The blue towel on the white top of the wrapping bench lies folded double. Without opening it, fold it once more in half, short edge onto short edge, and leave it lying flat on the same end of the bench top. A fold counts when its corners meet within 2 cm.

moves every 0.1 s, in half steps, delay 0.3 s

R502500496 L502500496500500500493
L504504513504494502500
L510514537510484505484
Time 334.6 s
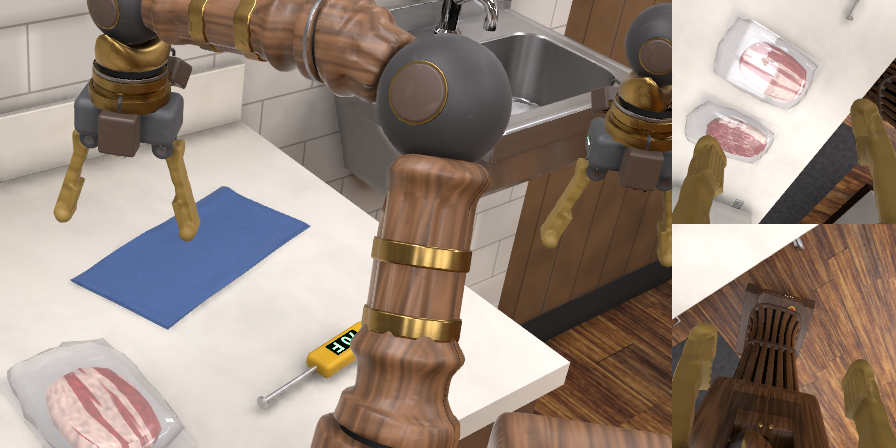C532 R584648476500600500600500491100e645608432 L468647465500600499600499491100e529586417

L518526566514474506500
L525536589517466509491
L529544601520464509500e529556577
L529552607521462511491
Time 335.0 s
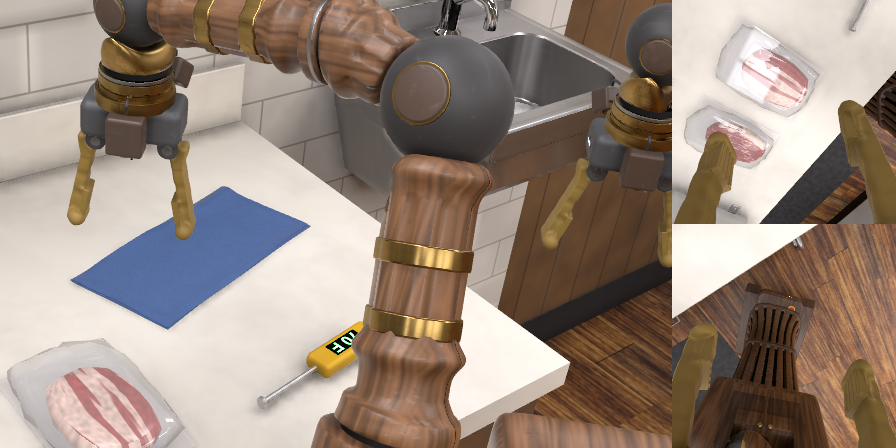C532 R584648476500600500600500491100e645608432 L469649469499600502600501496084e529586418

R500500494 L530556606522462512500
L529560604522460512490
L529562601524460511500
L529564601524460511491
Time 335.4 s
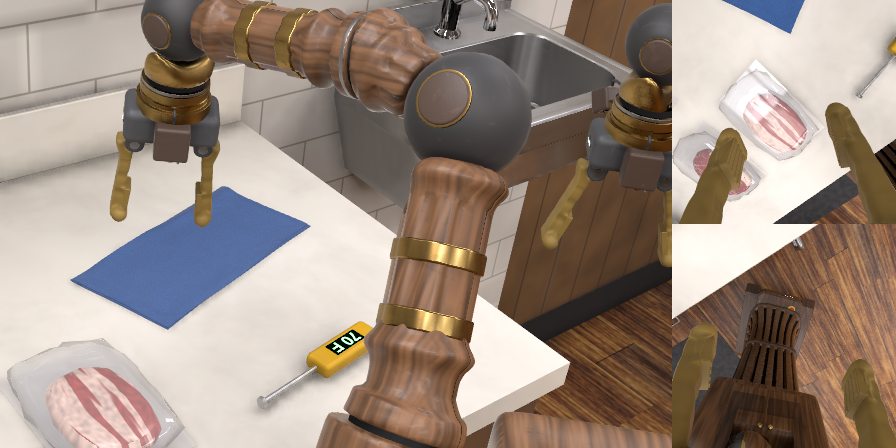C532 R584648476500600500600500491100e645608432 L474657487492599511598506518066e535592426

L528566600524462511500e526594574
L528570597522462512491
L527574596521462511500
L527576593522462509495
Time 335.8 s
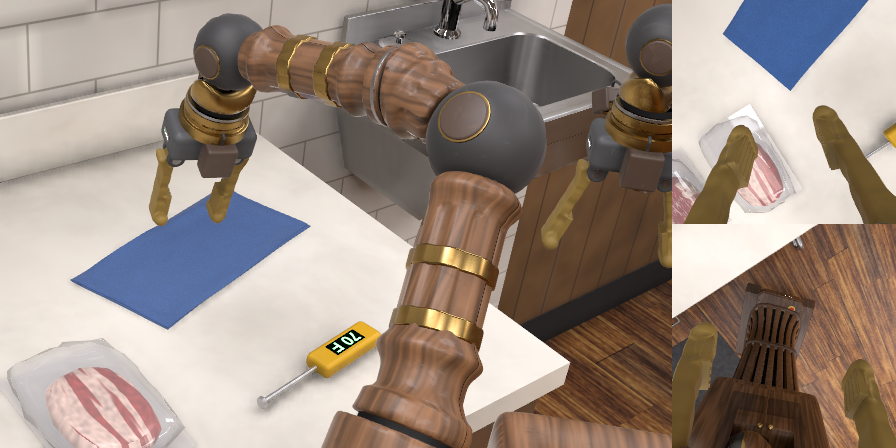C532 R584648476500600500600500491100e646608432 L479668505481596521590509542047e541601435

L525580589524462511500
L524584584524462511500
L524588576522460512500
L520588566522460512500
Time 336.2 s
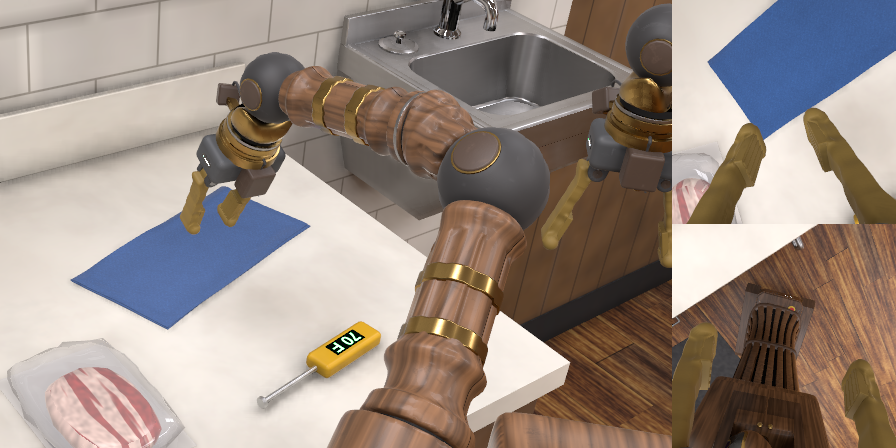C532 R584648476500600500600500491100e645608432 L484680522470592526578508563034e546616444

L517580550520466509500
L512566533515476508500
L508544517511486503500
L503524506
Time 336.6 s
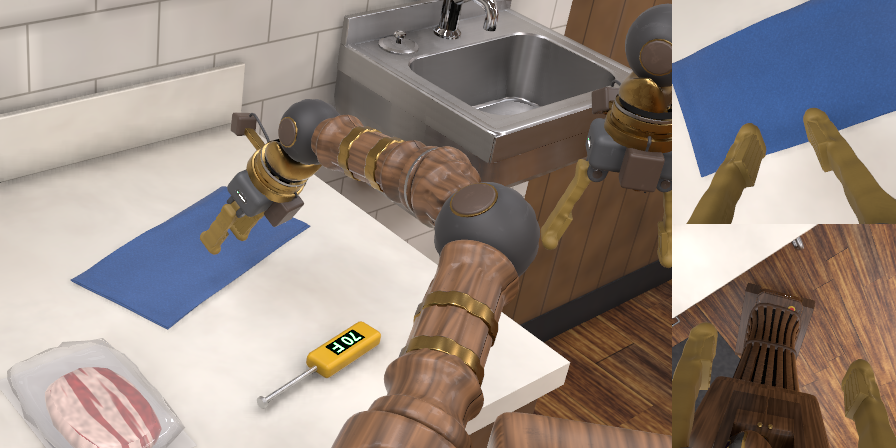C532 R584648476500600500600500491100e645608432 L487696536457586528560504580034e549633451

L501506499
hold
hold
hold
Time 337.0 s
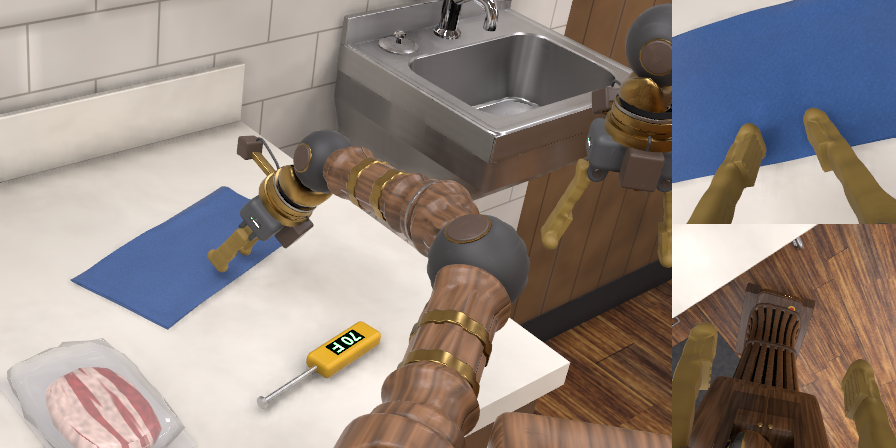C532 R584648476500600500600500491100e645608432 L489704540453583529553500585034e549643454

hold
L499496493500500500500
L499494493
hold
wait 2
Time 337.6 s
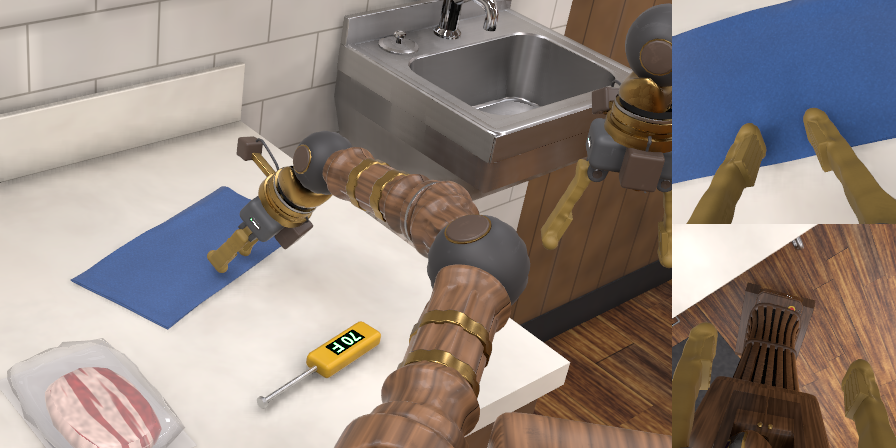C532 R584648476500600500600500491100e645608432 L489704540453583529553500585034e549643454

hold
L499500493
L496504493
L495508494
L496510496
L499508496
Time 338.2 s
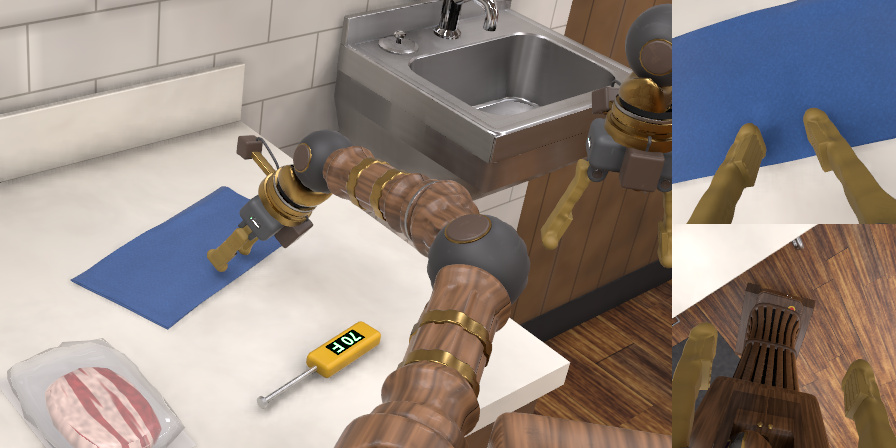C532 R584648476500600500600500491100e645608432 L489703540453583529553500585034e549643454

L500508494
L502506493
L499508493
L500508494
